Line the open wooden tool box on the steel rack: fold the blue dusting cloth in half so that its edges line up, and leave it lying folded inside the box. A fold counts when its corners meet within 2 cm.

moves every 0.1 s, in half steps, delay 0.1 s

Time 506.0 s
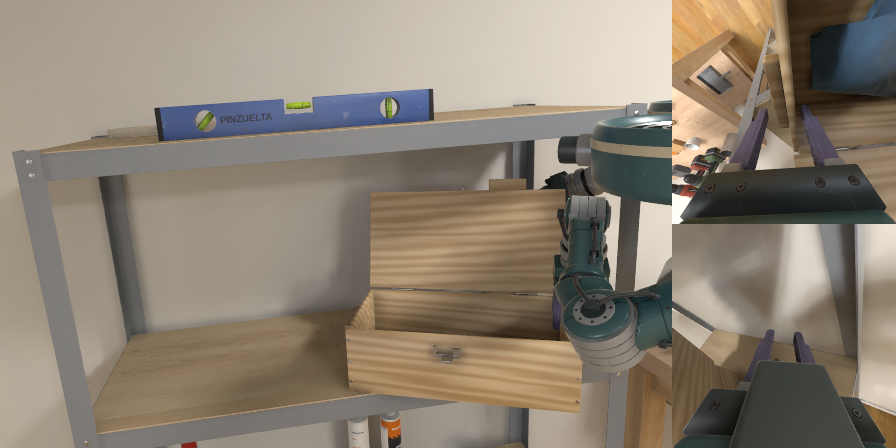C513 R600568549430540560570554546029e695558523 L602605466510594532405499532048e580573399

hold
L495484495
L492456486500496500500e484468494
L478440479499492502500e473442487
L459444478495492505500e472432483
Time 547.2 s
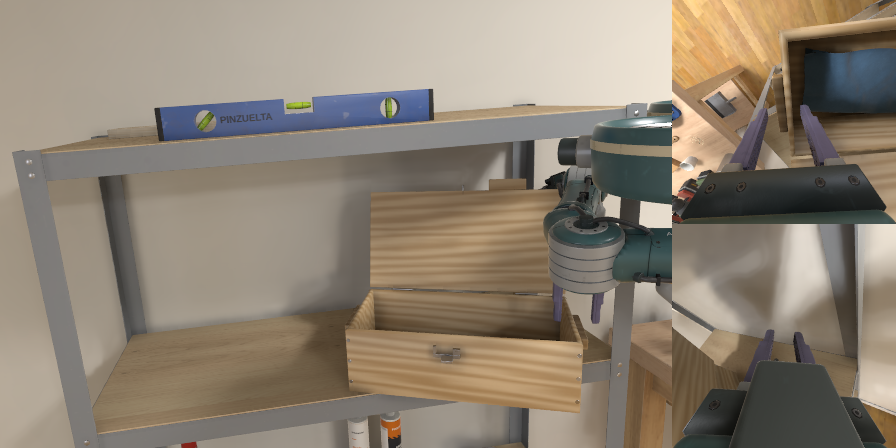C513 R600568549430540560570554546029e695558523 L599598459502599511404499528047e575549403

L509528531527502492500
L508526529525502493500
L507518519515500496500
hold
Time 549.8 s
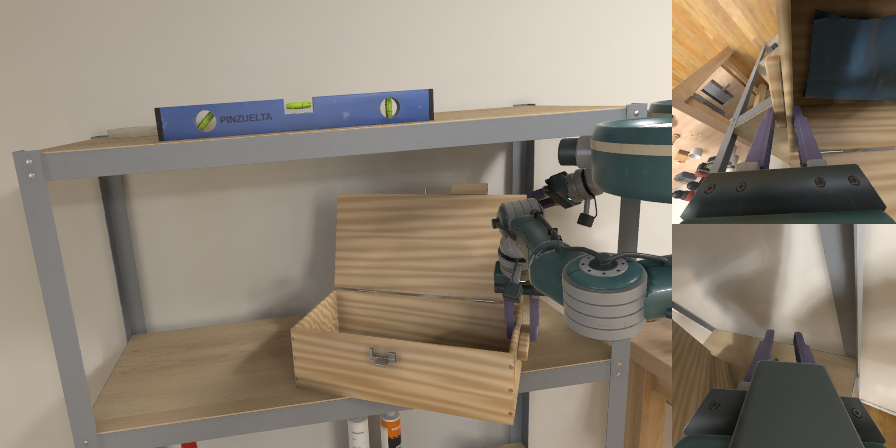C513 R601568549430540560570554546029e695558523 L575604458513595528408501539025e573556387

L419498479501500504500
L422498480501500504500
L424498482501500504500
L432498486501500504500
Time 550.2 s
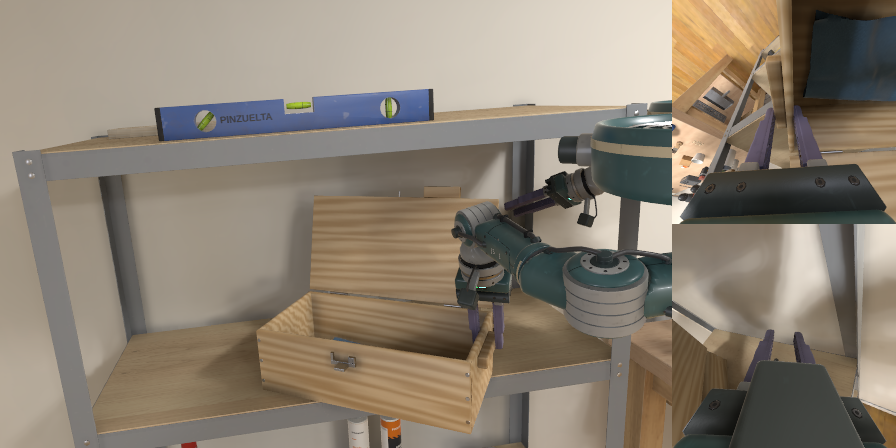C513 R601568549430540560570554546029e695558523 L559604454514595527410501543025e573555387

L438498486
L449498489501498504500
L458498491499498504500
L474498495
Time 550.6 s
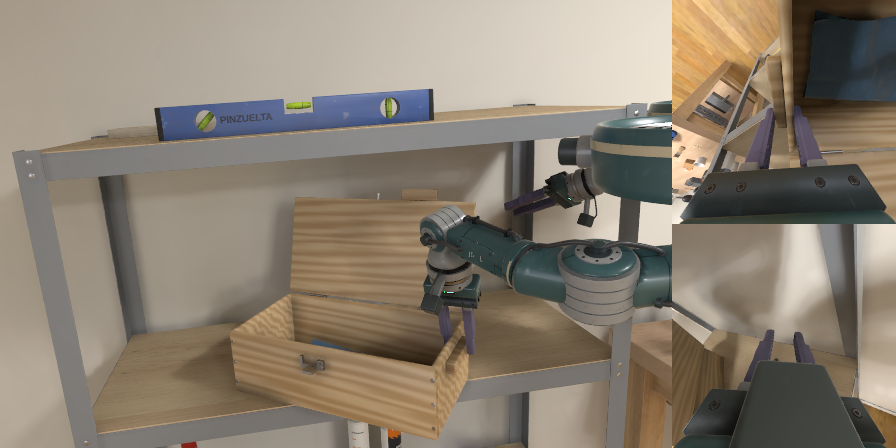C513 R601568549430540560570554546029e695558523 L547604451515595527411501546025e573553392

hold
hold
hold
hold
Le502516499
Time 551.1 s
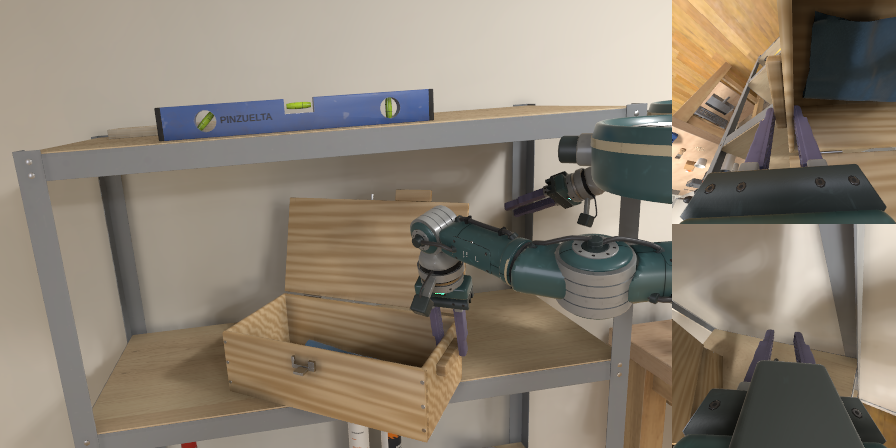C513 R601568549430540560570554546029e695558523 L545604450515595527411501546025e573553394

Le505528503
Le504524505
Le504522507
Le507524509
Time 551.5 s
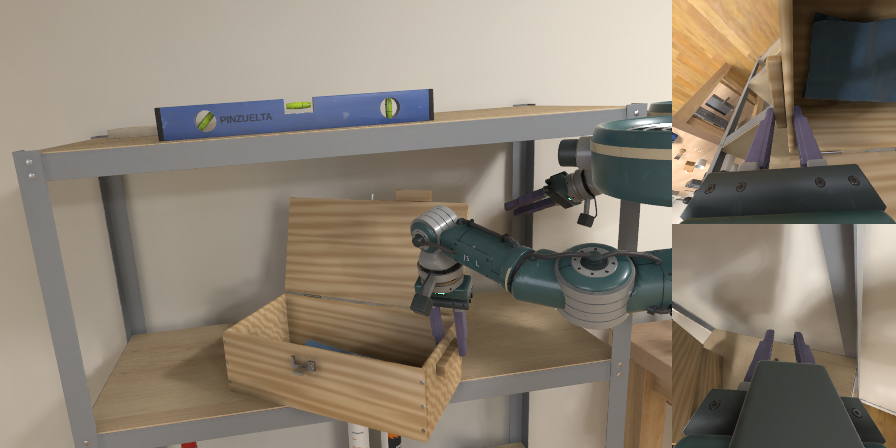C513 R601568549430540560571554546029e695558523 L545604450515595527411501546025e574556395

L494498502e508526512
Le507522510
Le508522512
hold
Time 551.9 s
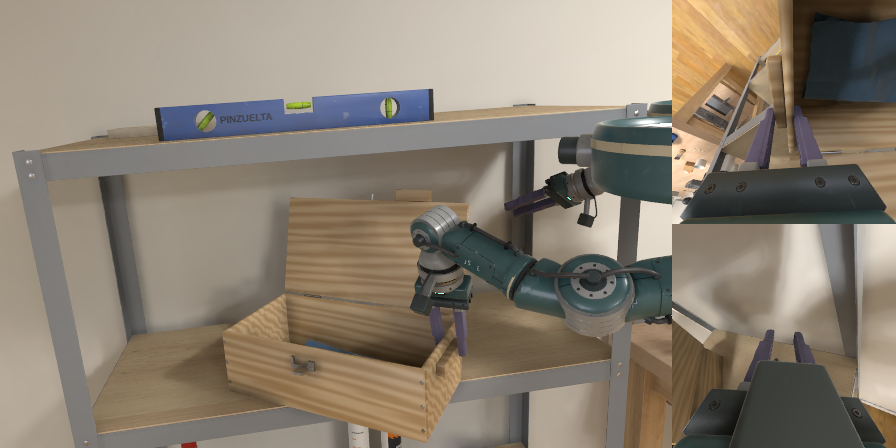C513 R601568549430540560571554546029e695558523 L545604450515595526411501546025e575561398

hold
hold
L494498502503496503521
hold
hold
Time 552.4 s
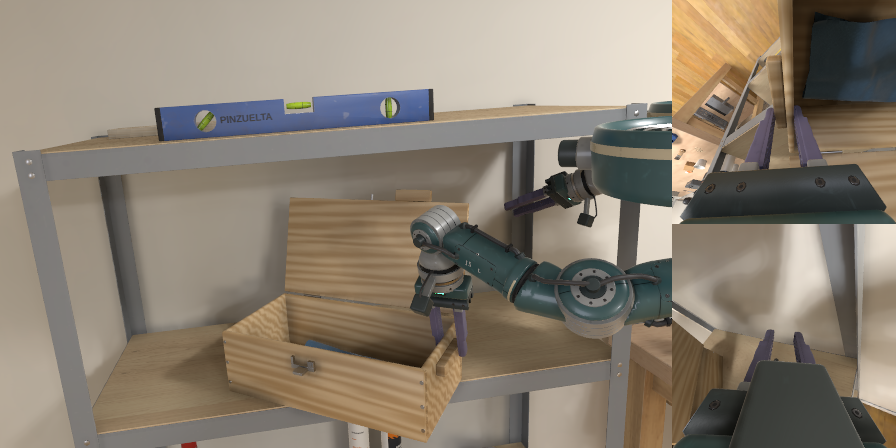C513 R600568549430540560570554546029e695558523 L545604450515595527411501546025e576562399

hold
L496498501501496502500
hold
L501500502
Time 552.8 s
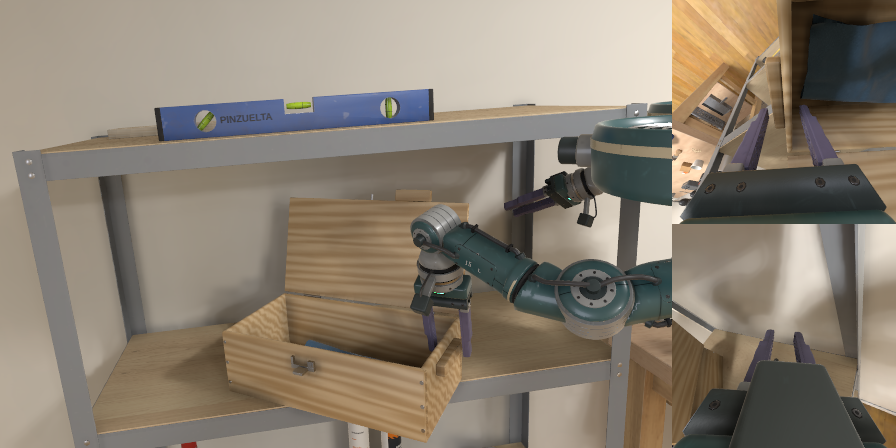C513 R600568549430540560570554546029e695558523 L544604450513595527411500545046e576562399

hold
L499486498502500501500
L497456490506500500500
L498436484508498508500
L503438481507494519500
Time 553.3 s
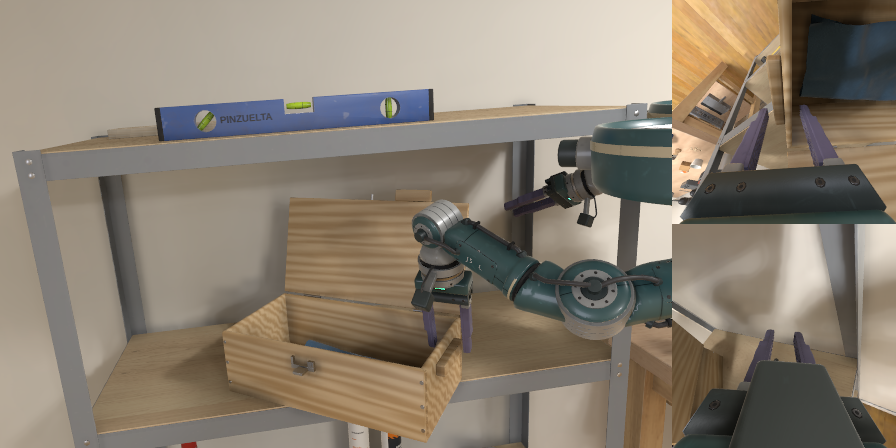C513 R600568549430540560570554546029e695558523 L544600450513595529410498544046e575561397

L514454482506490527497e496512435
L523476485505486534500e499512423
L530496489503484541500e504512424
L533506493504482543500e506510440
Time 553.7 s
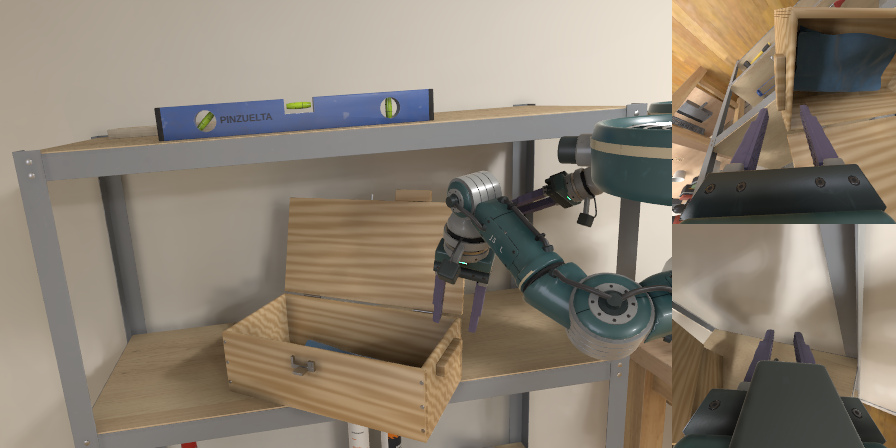C513 R600568549430540559570554546029e695558523 L545590446491594534410478537046e574563385

L530514496504480551500
L529520498503478563500
L524524506505480569500
L517522510509482568500
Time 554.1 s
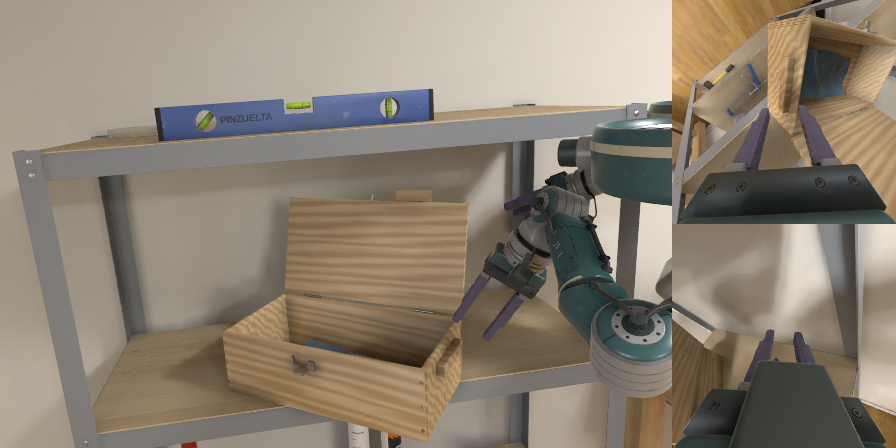C513 R600568549430540560570554546029e695558523 L552592444451582531421444523043e576568376

L508522512511482568500
L502524514511480568500
L496524516511480570500
L493524519512480573500e553570539
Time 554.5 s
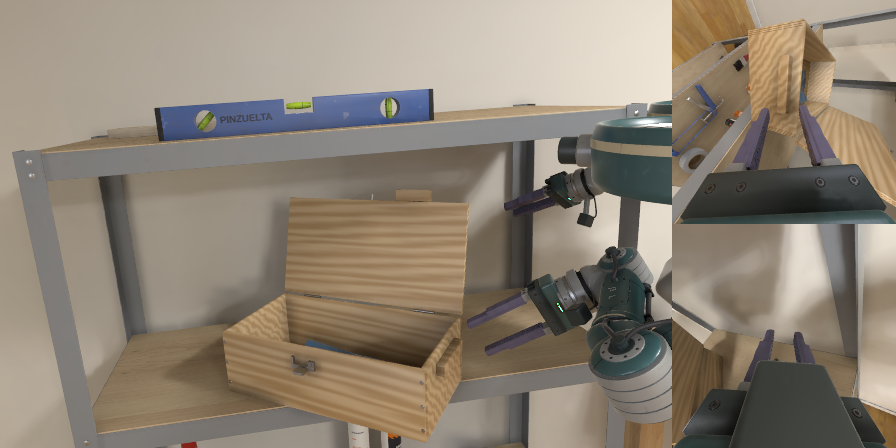C513 R600568549430540560571554546029e695558523 L554598447415546526455411510043e581579382

L496520516510486564500e558566529
L502510508504494536500e537538514
L498500501
hold
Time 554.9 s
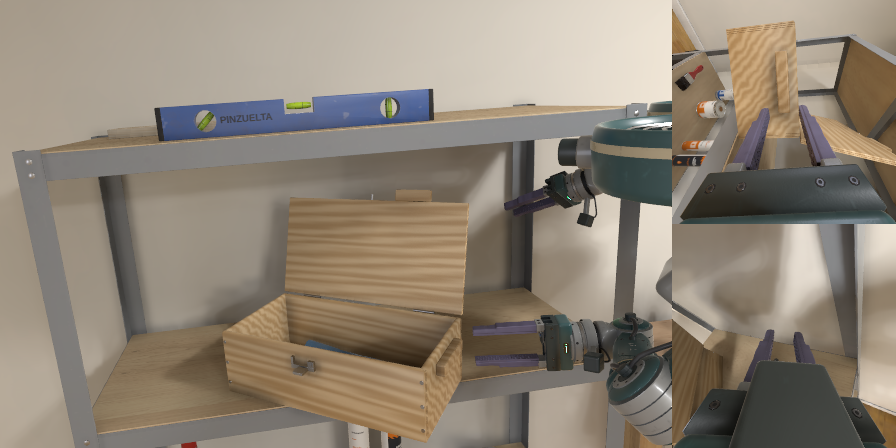C513 R600568549430540560571554546029e695558523 L553602450402506518494400501043e591590388

hold
hold
hold
L484500502e501504498
L469502507e503504495
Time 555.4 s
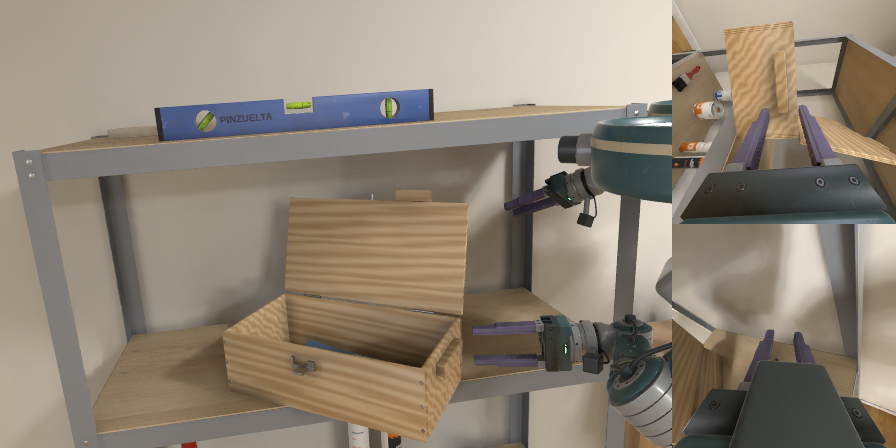C513 R600568549430540560570554546029e695558523 L553602450402506518494400501043e591590388

L460504507e499500496
L462502506
L476500503
hold
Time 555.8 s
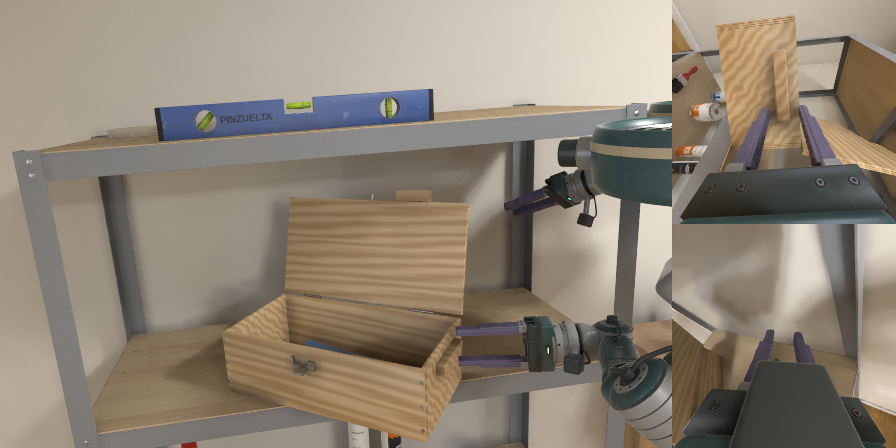C513 R600568549430540560570554546029e695558523 L546602451402506518494400501043e590590387

L498500501
L498500501500500500460
L498500501500500500460
L498500501500500500460
L498502501500500500461
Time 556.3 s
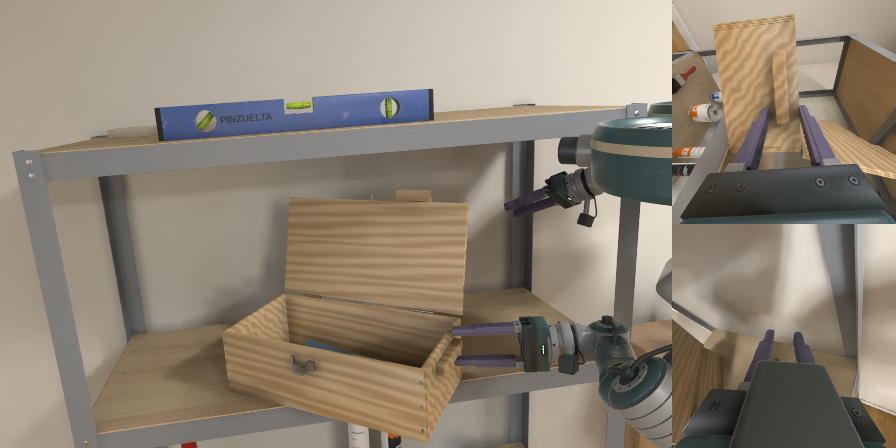C513 R600568549430540560570554546029e695558523 L545602451402506518494400500038e590590387

hold
hold
L496496501
L486496502
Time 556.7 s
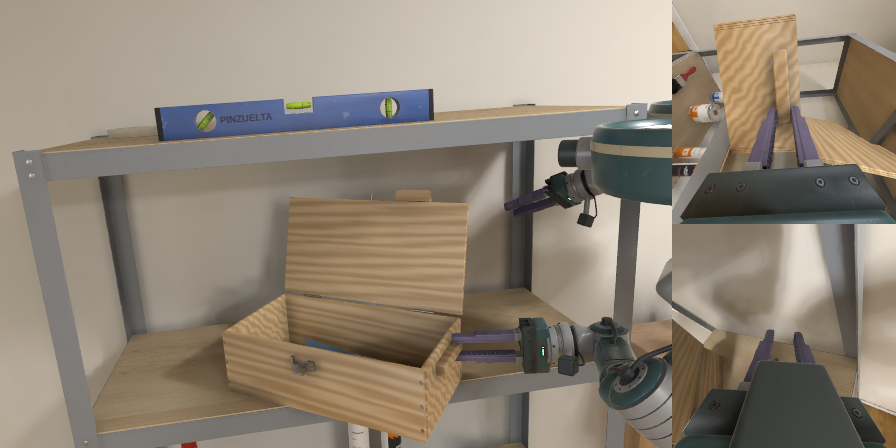C513 R600568549430540560570554546029e695558523 L545603451402505518495400501020e590590387

L471496502502504499500
L454496500502506499500
L446496501500508500500
L440496502500508500500
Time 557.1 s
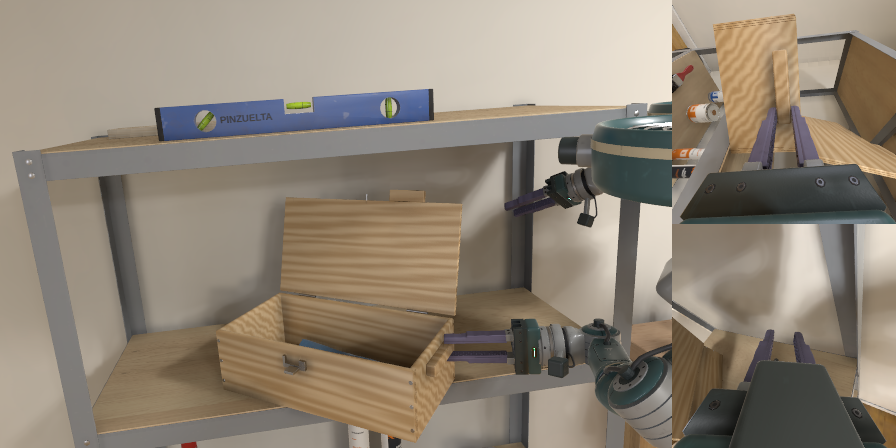C513 R601568549430540560570554546029e695558523 L540603451402505521495400501020e589589385

L438496501500508500500
L436496501502508499500
L436494501501508498500
L436494501501508498500
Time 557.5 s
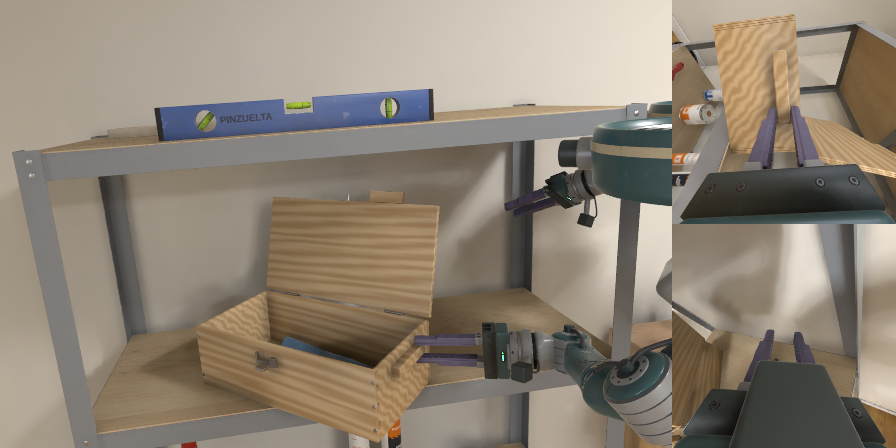C513 R601568549430540560570554546029e695558523 L527603451404505527495400501020e585585382

L435496499500508500500
L437496499500508500500
L440494500500506500500
L444496499501506498500
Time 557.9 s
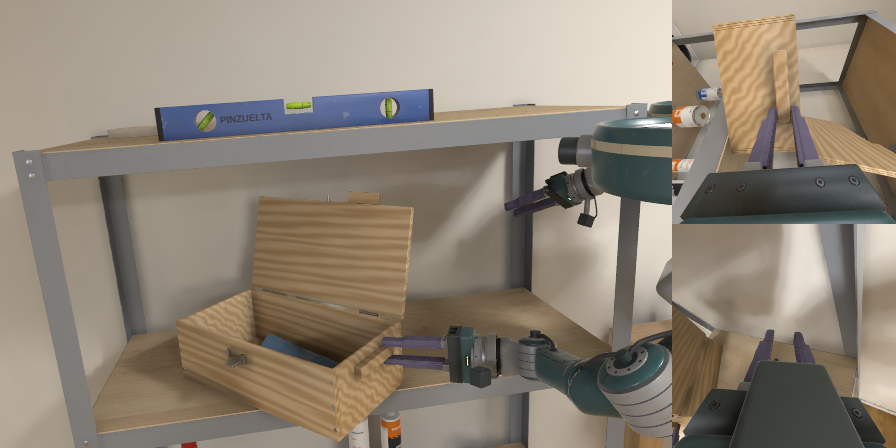C513 R601568549430540560570554546029e695558523 L514602452406505533495400502020e583581380

L448496500501506498500
L454496500501504498500
L463496502502504499500
L477498500
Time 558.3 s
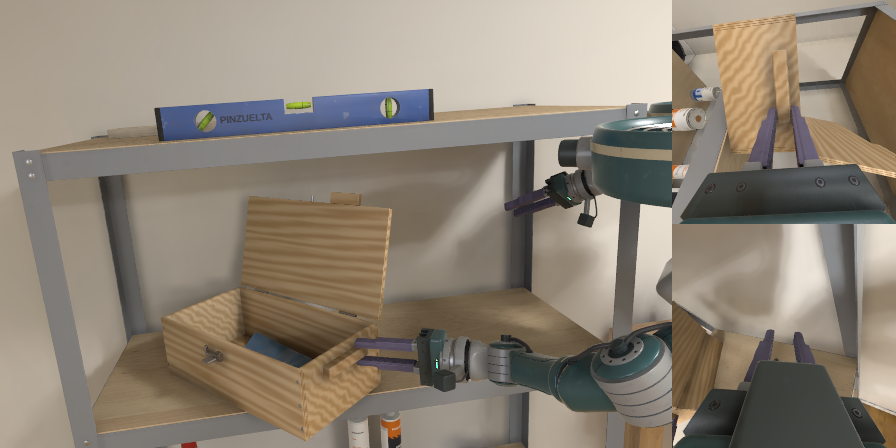C513 R601568549430540560570554546029e695558523 L503602452408506538495400502020e581579382

hold
hold
hold
R498502501 L498496501
R498506501e500506500 Le494496500
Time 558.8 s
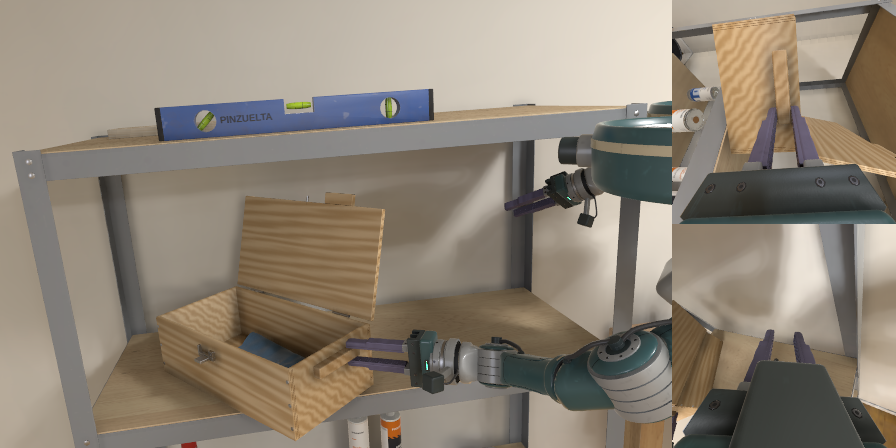C513 R601568549430540560570554546029e695558523 L501602452408505540495400502020e581579382

R500512500e500512500 Le493500496
R500518500e500518500 L498496501e494508493
R500522500e500522500 Le494512493
R498526501e500528500 Le493514491
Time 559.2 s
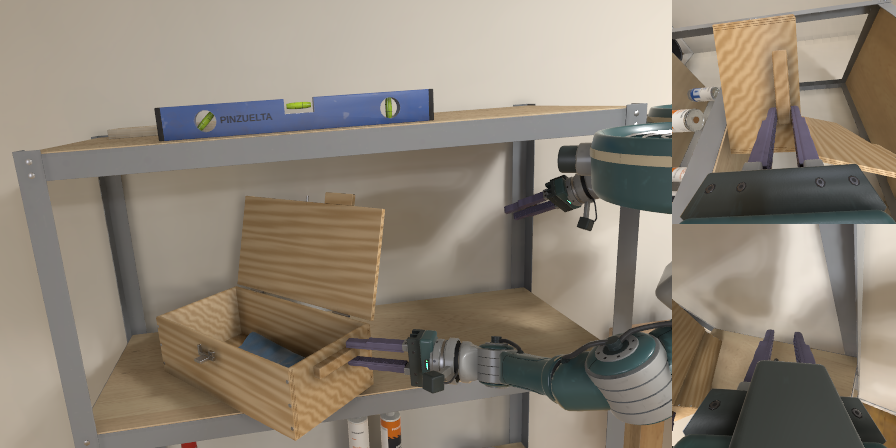C513 R601571549430540560571554546029e695561523 L501602452408505539495400502020e580579382

R500530500e500532500 Le493518491
R500536500e500536500 Le493520491
R500538500e500538500 Le493520491
R498540501e500540500 Le493520491
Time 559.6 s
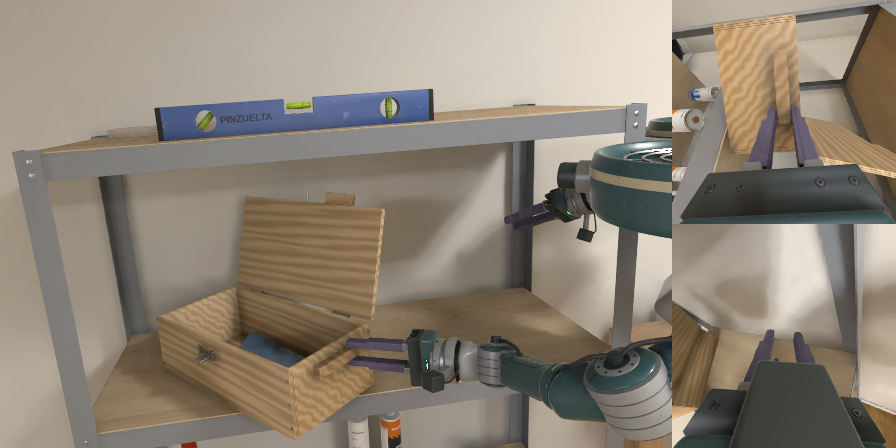C513 R601578549430540560570554546029e695567523 L501602452408506539495400502020e579583380

R498544501e500540500 Le492522492
R500544500e500542500 Le492524492
R500544500e500546500 Le492526494
R500544500e500546500 Le494526493
